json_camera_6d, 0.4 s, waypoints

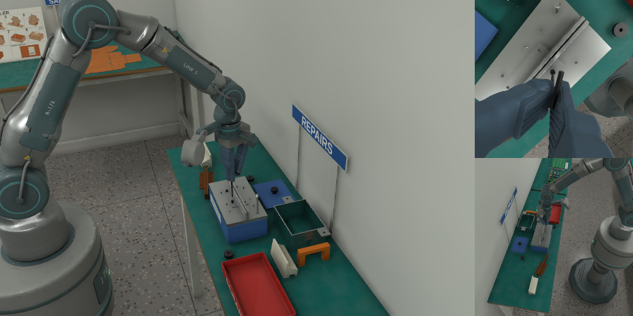R -16 49 1277, 4 85 53, -74 38 -56, 3. Base. Camera 898, -3 -85 -53
{"arm": {"position": [-0.016, 0.049, 1.277], "rotation": [0.677, 0.366, -0.639, -0.735, 0.383, -0.559], "gripper": 0.003}, "base": [0.000, 0.000, 0.000]}

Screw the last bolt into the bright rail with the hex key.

{"arm": {"position": [-0.020, 0.047, 1.278], "rotation": [0.946, 0.136, -0.293, -0.321, 0.515, -0.795], "gripper": 0.000}, "base": [0.000, 0.000, 0.000]}
